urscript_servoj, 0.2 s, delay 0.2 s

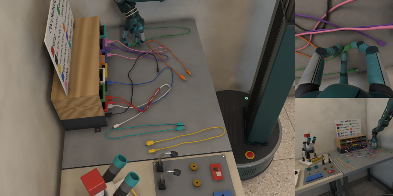R joints 11 43 33 15 -110 22, 528 -58 16, 6 0 -100, 84 -54 5, 23, tips 0 -14 153, 27 15 155, -13 8 152. Torso joints 698. Base. Camera 245 1081 1058, 13 -61 -78, -99 -14 -6
servoj([0.1908, 0.7479, 0.5836, 0.2650, -1.9270, 0.3881])
rq_move(215)
set_thumb([0.000, -0.014, 0.153])
set_index([0.027, 0.015, 0.155])
set_middle([-0.013, 0.008, 0.152])
set_torso([0.698])
set_base([0.000, 0.000, 0.0000])

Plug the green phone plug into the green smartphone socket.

servoj([0.1900, 0.7581, 0.5508, 0.2599, -1.9093, 0.3874])
rq_move(229)
set_thumb([0.000, -0.008, 0.152])
set_index([0.027, 0.016, 0.156])
set_middle([-0.007, 0.004, 0.151])
